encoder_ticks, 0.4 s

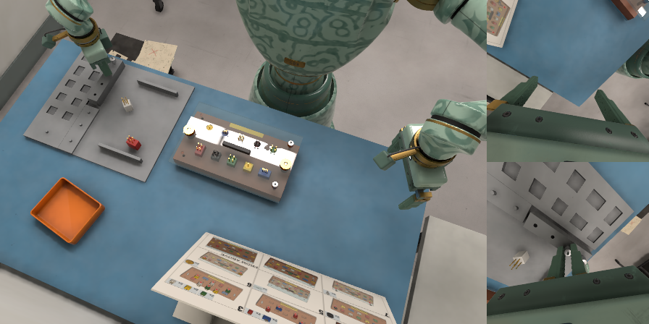R joints 75 98 -77 119 115 -93 93, 352 -474 874, 0 1 -100, -69 -73 0, 12. L joints 94 57 -69 111 141 -133 32, 473 285 987, 0 0 -100, -94 -34 0, 110. Torso joints 256. Base. Camera 811 73 1671, -37 -13 -92, -31 95 -1
2906,3160,1175,3405,3355,995,3107,12,3113,2698,1264,3305,3647,532,2412,110,256,0,0,2048

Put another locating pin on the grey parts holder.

2906,3161,1176,3406,3357,994,3108,26,3113,2698,1264,3305,3647,532,2412,110,256,0,0,2048
